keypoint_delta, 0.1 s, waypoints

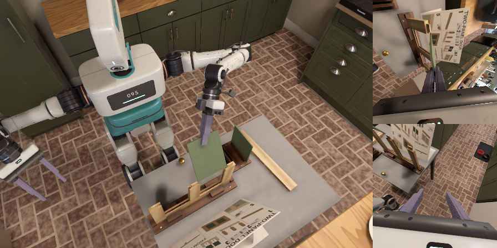R -488 819 285, 44 84 -32, -62 2 -79, 74. L 50 796 454, -16 71 -68, 43 -57 -70, 4. Base. Camera 1171, -2 83 56, 100 2 0

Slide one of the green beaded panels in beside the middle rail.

L501511501497503503501498497 B500500500
